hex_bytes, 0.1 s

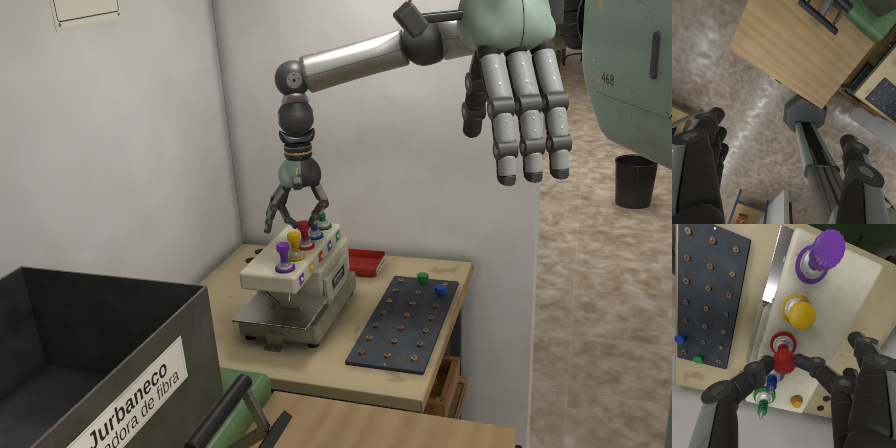R -112 565 1429, -2 100 0, -100 -2 -7, 19, tips 0 -19 144, 23 78 145, 0 18 146, -23 77 145. L 139 180 624, 0 100 0, -16 0 99, 126, tips 0 76 145, 23 -74 147, 0 -74 147, -23 -74 147. Base. Camera 803, -3 37 93, 100 7 0

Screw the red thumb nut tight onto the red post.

8028037FB80D7F0A91F6E800800800800800800800800800800800800800800800800800800000800800800800800800800800800800800800800800800
